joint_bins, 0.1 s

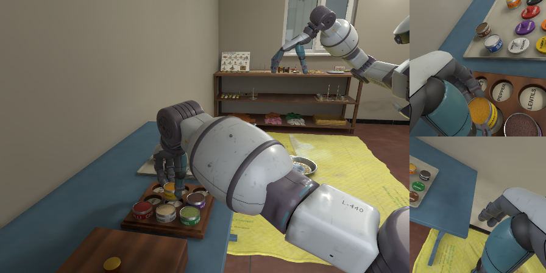R joints 117 76 -43 126 -97 97 -135, 590 -364 1117, 0 0 -100, 100 0 0, 119, tips 21 -14 152, 30 130 154, 6 130 155. L joints 95 66 -49 96 84 -67 -8, 792 408 876, 0 0 -100, -84 54 0, 44, tips 21 -25 153, 34 -89 155, 9 -90 154. Torso joints 285. Base. Camera 439 960 1265, 39 -85 -35, -91 -40 -2

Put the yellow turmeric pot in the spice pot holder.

128 128 128 128 128 128 128 255 128 128 128 128 128 128 128 128 128 126 128 128 128 127 130 128 62 128 128 128 128 128 128 128 128 128 128 128 128 128
